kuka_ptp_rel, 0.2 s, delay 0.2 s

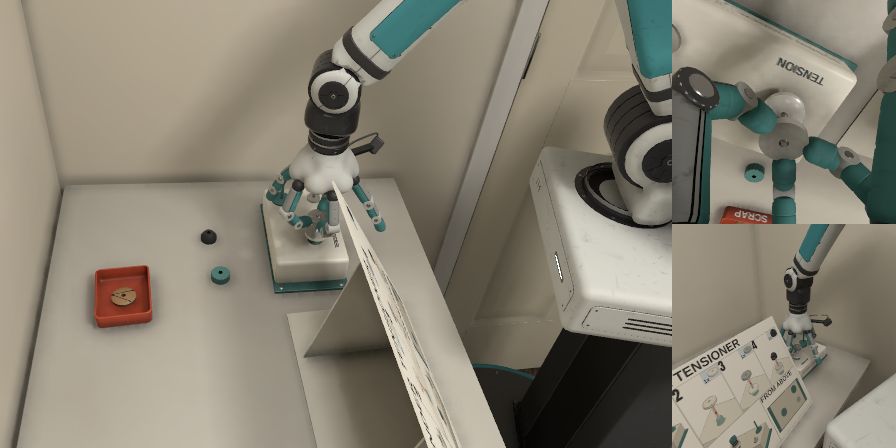R joints 0 23 122 0 36 -78, 501 -2 878, 0 0 -100, 21 98 0, 28, tips 0 -22 131, 97 -31 142, 13 18 132, -13 18 131, -90 -29 145. Torso joints 660. Base. Camera 485 765 1550, -1 -75 -66, -99 -9 12

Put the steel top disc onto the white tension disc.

PTP_REL {A1 0.05, A2 0.75, A3 -0.08, A4 0.00, A5 -0.67, A6 -0.06}
GRIP(13.4)
